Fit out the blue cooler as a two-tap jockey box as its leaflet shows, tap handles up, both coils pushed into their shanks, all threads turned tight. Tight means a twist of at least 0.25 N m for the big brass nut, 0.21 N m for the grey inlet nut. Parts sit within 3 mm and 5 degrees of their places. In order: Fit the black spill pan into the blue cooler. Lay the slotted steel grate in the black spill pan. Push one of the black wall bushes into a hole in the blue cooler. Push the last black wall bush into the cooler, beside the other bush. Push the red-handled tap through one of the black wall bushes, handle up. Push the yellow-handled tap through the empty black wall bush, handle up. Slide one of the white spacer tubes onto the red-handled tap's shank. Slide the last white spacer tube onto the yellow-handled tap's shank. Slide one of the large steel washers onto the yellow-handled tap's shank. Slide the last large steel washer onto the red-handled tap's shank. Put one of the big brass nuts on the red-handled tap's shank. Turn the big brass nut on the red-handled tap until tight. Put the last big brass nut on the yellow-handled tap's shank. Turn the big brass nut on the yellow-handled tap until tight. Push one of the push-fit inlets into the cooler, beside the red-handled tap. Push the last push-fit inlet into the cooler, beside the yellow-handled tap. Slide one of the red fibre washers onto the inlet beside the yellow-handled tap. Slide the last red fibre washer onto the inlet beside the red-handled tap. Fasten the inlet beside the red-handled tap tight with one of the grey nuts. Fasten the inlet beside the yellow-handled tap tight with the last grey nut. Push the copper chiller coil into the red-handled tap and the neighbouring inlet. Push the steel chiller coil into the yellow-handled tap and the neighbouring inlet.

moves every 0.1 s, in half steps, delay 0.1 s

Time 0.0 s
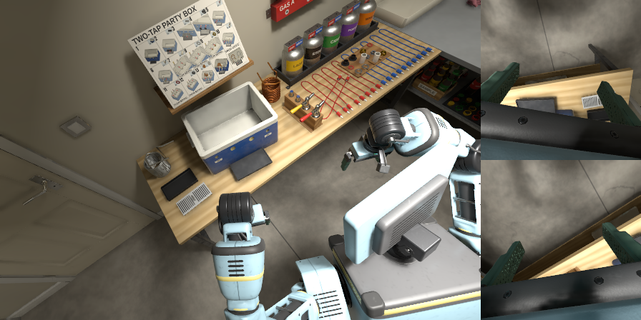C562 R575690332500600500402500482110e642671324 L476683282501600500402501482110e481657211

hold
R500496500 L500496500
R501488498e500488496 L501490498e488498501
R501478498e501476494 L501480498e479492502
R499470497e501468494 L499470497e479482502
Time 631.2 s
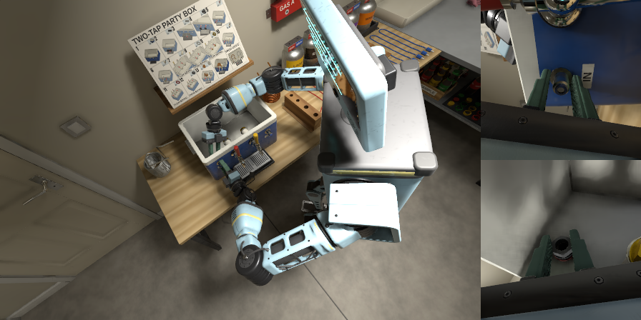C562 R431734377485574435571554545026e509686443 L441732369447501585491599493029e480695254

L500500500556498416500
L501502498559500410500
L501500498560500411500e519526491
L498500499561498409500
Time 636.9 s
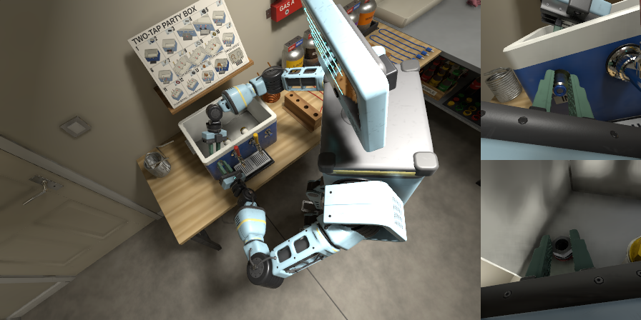C562 R431735377485574435571554545026e509686443 L441731370448500585559572536020e484701252

L492504498440498587500
L492502498440498587500
L492500498440498587500e478464514
L492498498444498584500e477464516
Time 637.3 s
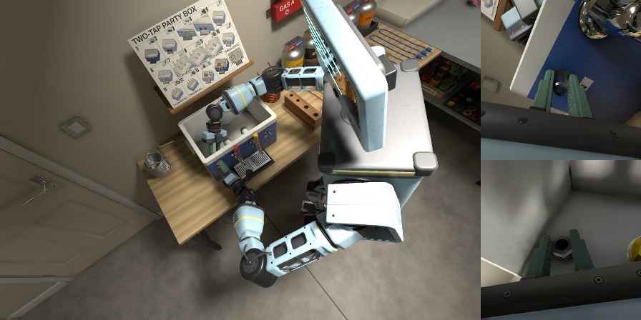C562 R431734377485574434571554545026e509686443 L442732369448502586500600498020e480695254

R500502500 L490496498453498573500
L492494498465498557500
L492494498481498531500
hold
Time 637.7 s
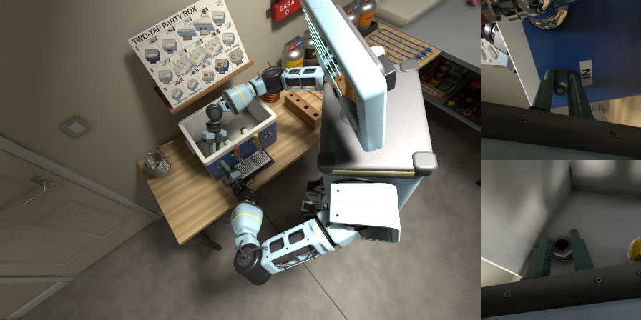C562 R431734376485574434571555545026e509686443 L442732369448502585461588474020e478691256

hold
L500500500500500500500
hold
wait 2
L500500500
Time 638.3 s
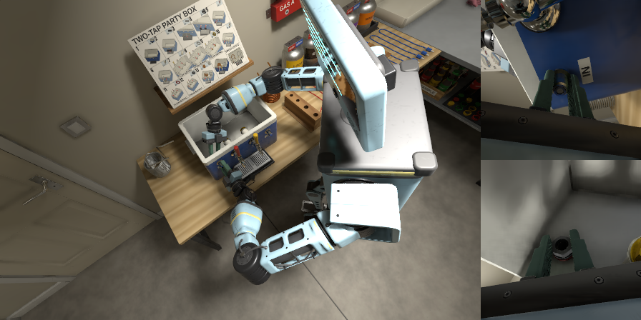C562 R431734376485574434571554545026e509686443 L442732369448502585460587473020e478691256

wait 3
L500500500500500500510
L500500500500500500509
hold
hold
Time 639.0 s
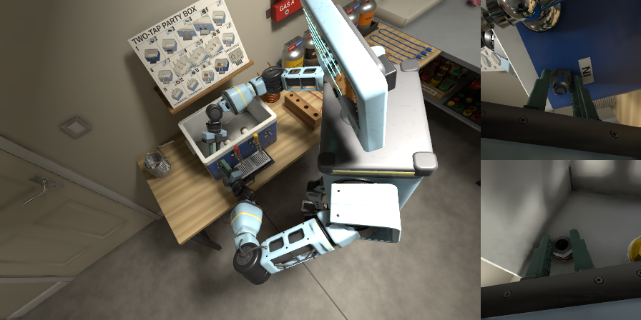C562 R431734377485574435571554545026e509686443 L442732369448502585460587473029e478691256

hold
L496498498511498485500
L492494498527496464500
L494496499540498441500
L496498498549500426500
